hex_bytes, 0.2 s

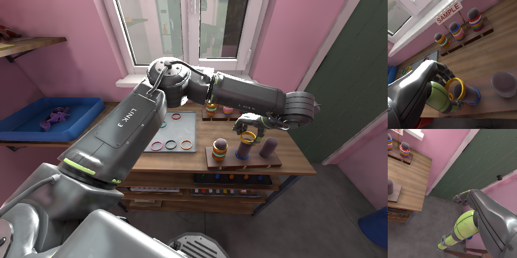R 519 157 163, 0 100 0, 39 0 92, 96, tips 15 -12 123, 21 106 124, 4 106 125, -13 107 122, -28 104 102. L 214 366 350, 0 100 -1, 30 -1 -95, 53, tips 15 -12 125, 21 -80 126, 4 -80 126, -13 -74 122, -28 -90 109. Base. Head 23 43. Camera 511, 0 68 73, 100 0 0

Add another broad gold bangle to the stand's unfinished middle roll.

8008008008008008000008008008008008008008008008008008008008008008008018068178008008009AD800800800800800800800800800800800800800800800800800800800800
